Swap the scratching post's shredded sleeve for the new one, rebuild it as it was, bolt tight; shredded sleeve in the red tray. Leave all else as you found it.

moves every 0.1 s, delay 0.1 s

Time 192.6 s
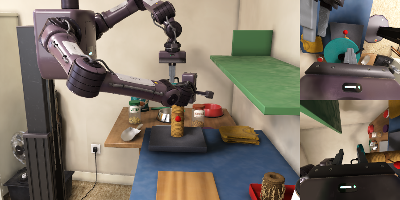C515 R546565553534500594500600500042e456540452 L520568568501600500400501507000e489478637

L514500547
L533500537
L546500517
L550500496
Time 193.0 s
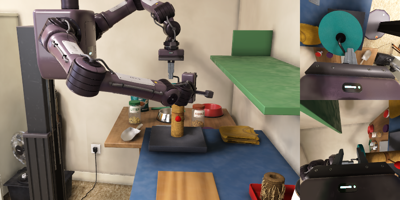C515 R546565553534500594500600500042e455540452 L529568586500600500400500507000e488479645

L541500473e513505451
L527499460
L512499471
L501499490
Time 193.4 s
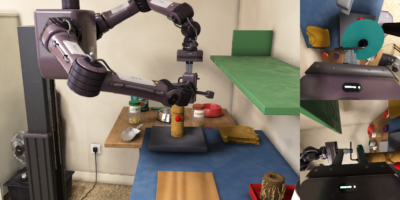C515 R547565553534500594500600500042e455540452 L544568577499600500400499507000e492480629

hold
hold
hold
hold
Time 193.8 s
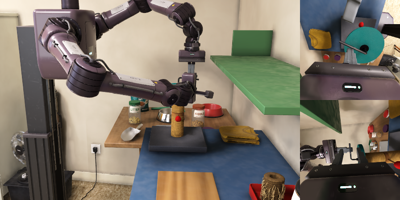C515 R546565553534500594500600500042e455540452 L545568574500600500400500507000e493481626

L499500500
L499500502
R499499502
hold
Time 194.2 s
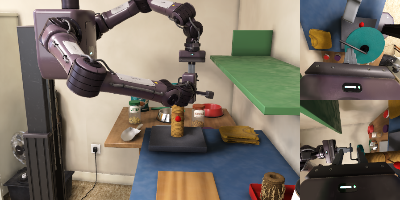C515 R546565553534500594500600500042e455540452 L545568574500600500400500507000e493481626

hold
L499499501
hold
hold
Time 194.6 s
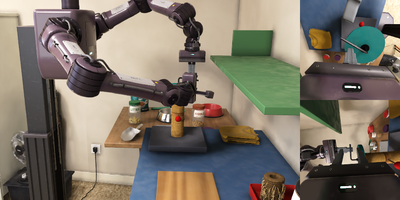C515 R546565553534500594500600500042e456540452 L545568574500600500400500507000e493481626

hold
L488500481
L476500462
L462500466
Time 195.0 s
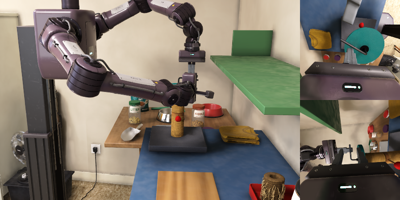C515 R547565554534500594500600500042e456540452 L542568568500600500400500507000e493482622

L451499483e498496507
L450499508e493488525
L456499530e490485536
L474499546e490491543
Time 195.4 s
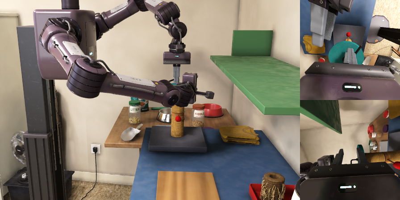C515 R546565553534500594500600501042e456540452 L523568564501600500400501507000e490477632

L494500552e491498542
L517501547e494502528
L535500535e499503510
L546500514e506504487
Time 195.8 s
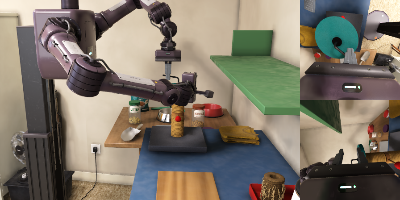C515 R546565554534500594500600500042e456540452 L524568584500600500400500507000e487477646

R499500499 L548500494
L539499472
L525499457
L502499451
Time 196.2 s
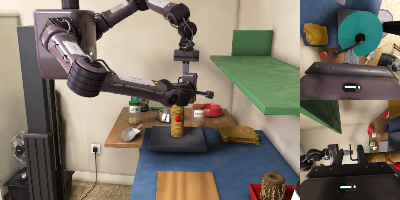C515 R547565553534500594500600500042e456540452 L543568579499600500400499507000e492480628

L480499453
L461499468e498498490
L450500487e497494510
L450499511e497494528
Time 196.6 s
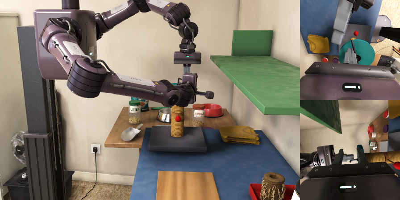C515 R547565553534500594500600501042e455540452 L536568562500600501400500507000e492480621

L458499531e496496540
L476500545e494498545
L495500551e492500542
L518500546e494501528
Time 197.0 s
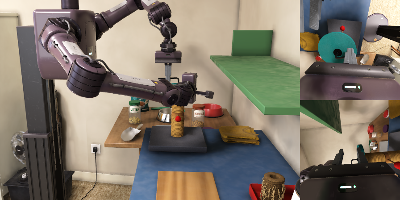C515 R546565553534500594500600500042e456540452 L519568575501600500400501507000e488477643

R499500501 L534500536e498503511
R497500506 L540500522e503503495
R494499514 L539500508
R491499523 L537499494
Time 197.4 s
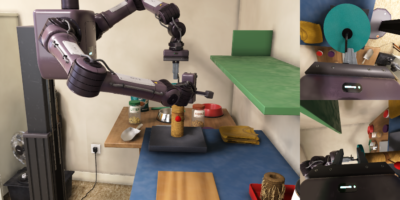C515 R546565555534500594500600500042e456541453 L533569588499600500400499507000e488479643

R490499529499500499500 L535499484
R493499529 L530499472
R496499526 L522499465
R498500519 L511500469
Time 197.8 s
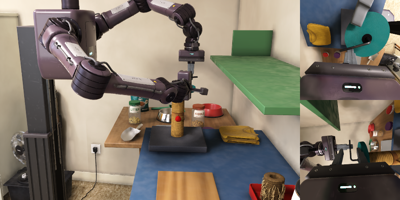C515 R543565567534500594500600500042e460544456 L548568579499600500400499507000e493482625

R499499513 L502500479
R499499508 L498499490
hold
L498499501
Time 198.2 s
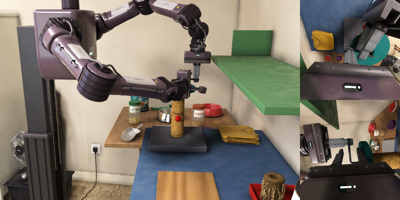C515 R543565572534500594501600500042e461545458 L550569571500600501400500507000e494483620

hold
R499499500500500500460
R499499500500500500460
R499499501500500500460
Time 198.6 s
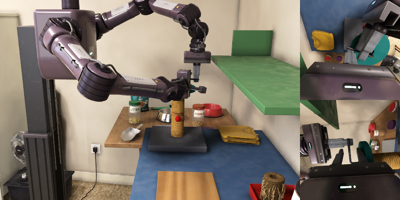C515 R543566571534500594500600500042e461545458 L550569571500600500400500507000e494483620

R499499501500500500463
hold
hold
hold
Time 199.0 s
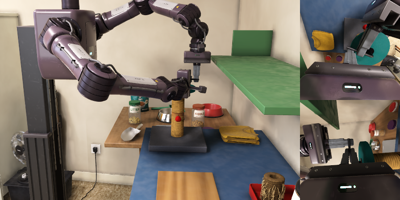C515 R543565572534500594500600500006e461545458 L550569571500600500400500507000e494483620

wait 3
R498500498500506500500e497499497 L494501507
R498500495500512500500 L489504515
R497500494499514500500 L483508524
R497500494499514500500 L481511528e498498531
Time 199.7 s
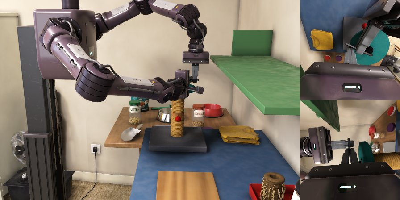C515 R543565570544500590500600500006e458545456 L547570575500600500400500507000e493483628

R497500493500516500500 L486512520
R495500492500519500500 L493513509
R494500491500520501500 L497511501
R493500491500519501500 L499508499
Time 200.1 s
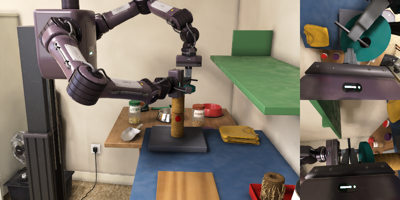C515 R542565568566500575500600499006e453549455 L543575582500600500400500507000e493483635

R493499492500518500500 L499509500
R493499493500518500500e499516510
R492499493501518500500e501520514
R492499494501519500500e502525520
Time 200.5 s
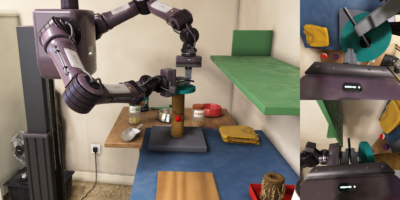C515 R540565565585501553500600499006e452557459 L543575582500600500400500507000e493483634

R491499494501519500500
R491499495501519500500
R491499495501519500500
R490499496501519500500e496535548
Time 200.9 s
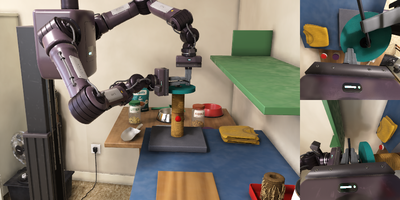C515 R537565563596500527500600499006e453570474 L543575582500600500400500506000e493483634

R490499497501519500500e486537555
R489499497501519500500e478535560
R488499498501520500500e474530562
R489500498501518500500e472522560
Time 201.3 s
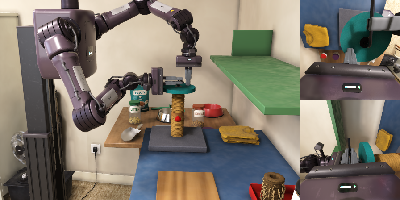C515 R534565562600500502500600499006e447582492 L543575582500600500400500506000e493483634

R491500499500511501500e480511537
hold
hold
R496500499501500500500
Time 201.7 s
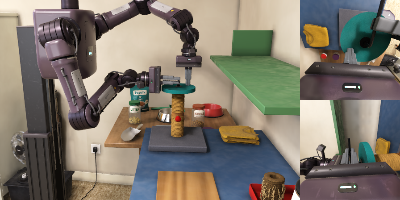C515 R532565562599500484499600499006e440588508 L543575582500600500400500506000e493483634

hold
hold
R498500499500495500500e493502490
R500500499500491500500e487502481
R501500499501490500500
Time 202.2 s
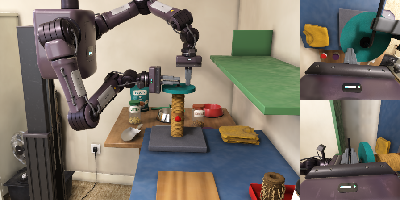C515 R532565562599500489500600500006e437588504 L543575582500600500400500507000e493483634

R502499499501492500500e491499481
R503499499501491500500e489499482
R503498499502491500500
R500498499502498500500
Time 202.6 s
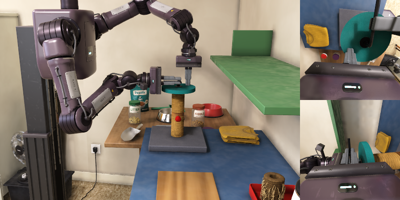C515 R533565562600501503499600501006e433588496 L543575582500600500400500507000e493484634

R497496498501506499500
R498495499501504499500
R500497500500499500500
R501498499
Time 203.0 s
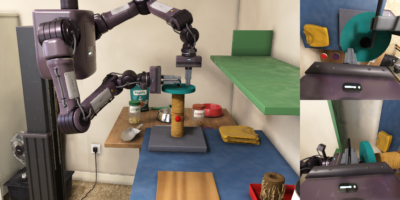C515 R533564562600500500500600502006e433588500 L543575582500600500400500507000e493484634

R501499499500499500500
hold
hold
R499494498500499500500 L498503499
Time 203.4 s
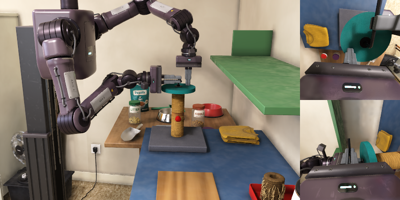C515 R533564562600501502499600502006e433588498 L543575582500600500400500506000e493484634

R498488494500497500500 L498495499
R494486481498491501500 L498484501
R489487469493486501500 L496472504498500500540
R489493467485488503500e496466428 L489471513495498499540
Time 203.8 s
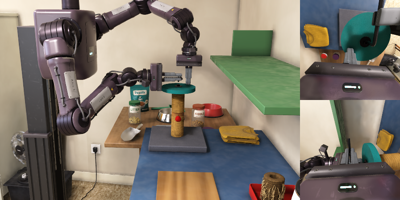C515 R533560557599502511498600499006e431583481 L543571583500600500400500507000e491481636

R494500471477492505500 L485474523492497499540
R500505476472495507500 L484478535489496500540
R502508480469497507500 L483481542487495501540e473503560
R502510480468496507500 L482482543486495501540e467507559
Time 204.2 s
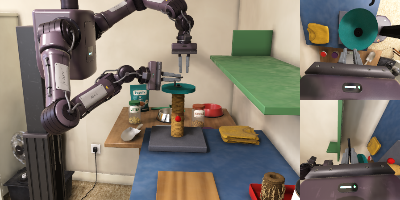C515 R531560543597516519492593464006e432570462 L537559593501599486400501501033e481479660

R501511477469494507500 L481481540486495500540
R499512476471491507500 L480480537487495500540
R497514476473489507500 L481480535488495500540
R497516476475489508500 L485485528491496500526
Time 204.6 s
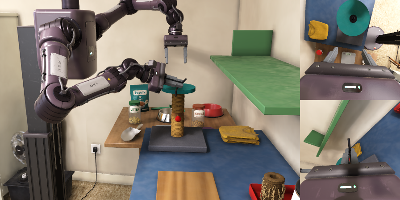C515 R532565534593534518491566425006e430553448 L529551611503594466400501493091e464487683

R497518478476488509500 L490490521494497500500
R497520477475486510500 L495494512496498501500
R496522475474484511500e506480492
R495523473475483512500
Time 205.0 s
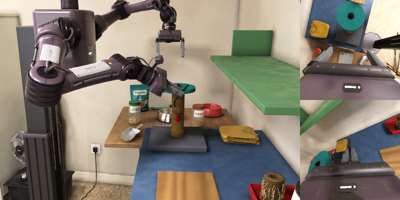C515 R531572524584552519501532405006e430542443 L525547619505590458401500489110e458491688

R494523471475482512500
R493523472475481512500
R493522473475481512500
R494522473475481512500
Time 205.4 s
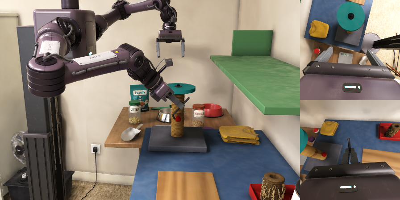C515 R529582511568572516526497403006e433538442 L525547619504591458401500489110e458491688

R494522472476480512500 L499500501
R495522473478480512500
R495523474479479512500
R495523474481477511500
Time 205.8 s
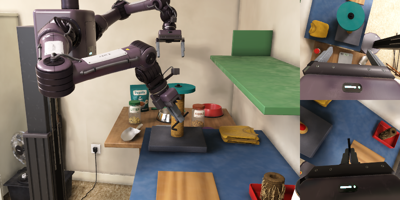C515 R528591501552585508552475418006e438539444 L525548619504591458401500489110e458491688

R494524475484476511500e511496502
R494525476486476511500e510494501
R495524477488474511500e511497503
R494526480491472512500e512498504
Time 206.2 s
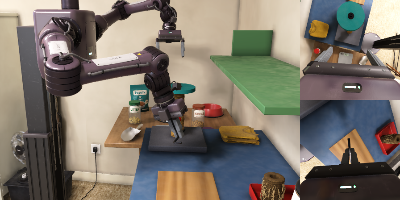C515 R526602489536593501581469450006e442538445 L525548619504591458401500489110e458491688

R494527481493471512500e514498505
R495528481495471513500e518495506
R495529481496471513500e522494508
R495530482497473512500e523500511
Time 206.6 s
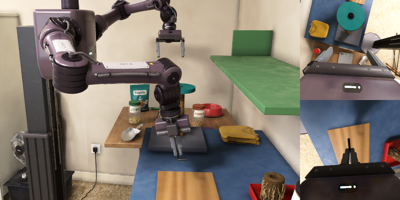C515 R524616480514599502599486498006e450535447 L525548619504591458401500489110e458491688

R495533485498477511500
R496535491498484507500
R498535496
R498528499499498500500
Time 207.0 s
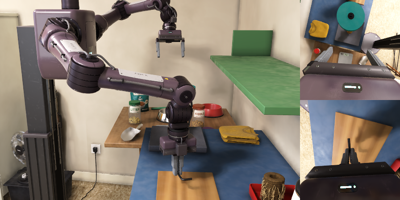C515 R523629474500600501596500526006e456538451 L525548619504591458401500489110e458491688

R498516500
R498506501
hold
hold
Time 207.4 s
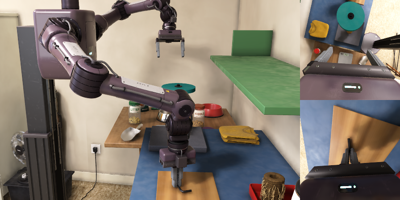C515 R523638474500600500596500528006e457541453 L525548619504591458401500489110e458491688

R499499500
R499499500500500500516
hold
hold
hold
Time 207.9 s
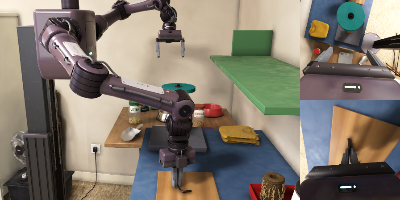C515 R523638474500600500596500528012e457541453 L525548619504591458401500489110e458491688

hold
R499497500
R499492500500500500540
R499483500500500500540
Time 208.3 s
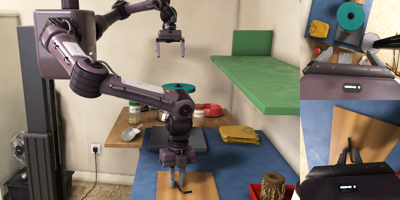C515 R523636474500600500596500528036e457541453 L525548619504591458401500489110e458491688

R499474500500500500540
R499465500500500500540e500483494
R499458500500500500540e502474493
R499456500500500500531e504470494
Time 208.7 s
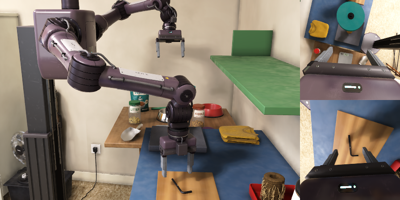C515 R523622474500600500596500528093e456533450 L525548619504591458401500489110e458491688

R499456501e505469496
R499464501e504474498
R499474500e504482500
R498486500e504490501
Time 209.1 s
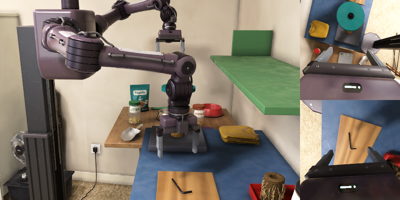C515 R523607474500600500596500528110e456522448 L525548619504591458401500489110e458491688

R498494500
hold
hold
R499500500
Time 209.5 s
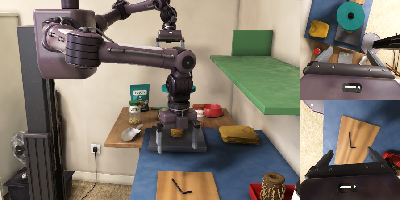C515 R523605474500600500596500528110e456521448 L525548619504591458401500489110e458491688

hold
hold
hold
hold
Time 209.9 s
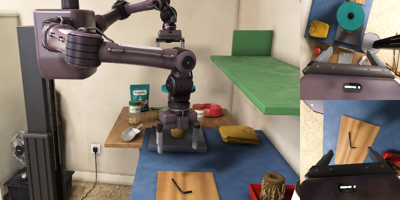C515 R523605474500600500596500528110e456521448 L525548619504591458401500489110e458491688

hold
hold
hold
hold
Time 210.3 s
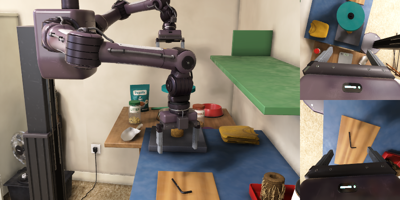C515 R523605474500600500596500528110e456521448 L525548619504591458401500489110e458491688

done
